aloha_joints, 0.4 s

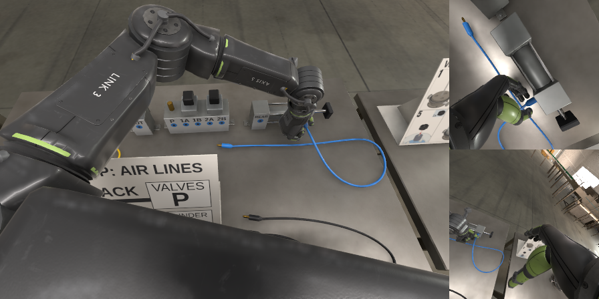R joints 152 68 -99 106 -77 101 -141, 364 -332 485, 0 0 -100, 100 0 0, 96, tips 15 -12 123, 21 106 124, 4 106 125, -13 107 122, -28 104 102. L joints 89 -4 -111 76 -93 57 12, 481 -160 55, 30 -71 -64, 17 -62 77, 21, tips 15 -29 124, 24 -65 126, 6 -65 125, -10 -40 66, -22 -39 59. Torso joints 464. Base. Head 12 62. Camera 86 10 563, 46 10 -88, 21 -98 0
[1.557, -0.072, -1.932, 1.330, -1.622, 1.002, 0.214, 0.22, 0.015, -0.029, 0.124, 0.024, -0.065, 0.126, 0.006, -0.065, 0.125, -0.010, -0.040, 0.066, -0.022, -0.039, 0.059, 2.661, 1.192, -1.731, 1.857, -1.342, 1.767, -2.468, 1.00, 0.015, -0.012, 0.123, 0.021, 0.106, 0.124, 0.004, 0.106, 0.125, -0.013, 0.107, 0.122, -0.028, 0.104, 0.102, 0.464, 0.000, 0.000, 0.000, 0.209, 1.082]

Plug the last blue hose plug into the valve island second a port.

[1.543, 0.002, -1.812, 1.466, -1.712, 1.163, 0.329, 0.21, 0.015, -0.029, 0.124, 0.024, -0.065, 0.126, 0.006, -0.065, 0.125, -0.010, -0.040, 0.066, -0.021, -0.040, 0.059, 2.655, 1.210, -1.736, 1.882, -1.349, 1.756, -2.461, 1.00, 0.015, -0.012, 0.123, 0.021, 0.106, 0.124, 0.004, 0.106, 0.125, -0.013, 0.107, 0.122, -0.028, 0.104, 0.102, 0.472, 0.000, 0.000, 0.000, 0.208, 1.082]
